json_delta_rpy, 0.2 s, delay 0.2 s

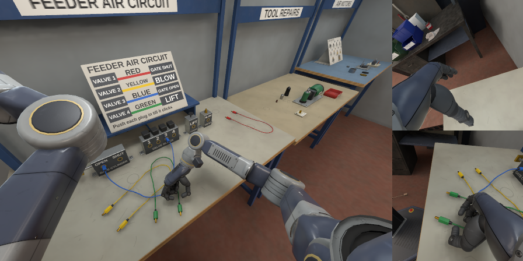R 424 -31 21, -47 -2 -88, 5 100 -5, 14, tips 17 26 107, 17 68 108, 6 44 75, -10 40 66, -21 39 59. L 488 449 333, 6 -1 -100, 58 -81 5, 96, tips 15 12 123, 21 -106 124, 4 -106 125, -13 -107 122, -28 -104 102. Base. Camera 118 -21 601, 75 -20 -63, -25 -97 0

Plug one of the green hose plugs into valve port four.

{"right": {"position": {"x": -5.1, "y": 0.8, "z": -9.9}, "rotation": {"roll": -0.1, "pitch": -0.1, "yaw": -0.2}}}
